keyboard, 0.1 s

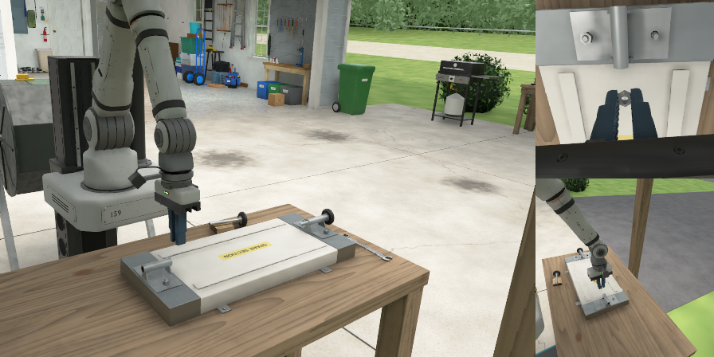R -170 443 925, 3 100 -3, -66 4 75, 12. Base. Camera 563, 2 31 95, 100 -6 0

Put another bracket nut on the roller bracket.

> a16 f8 s1 i1 e1 x6
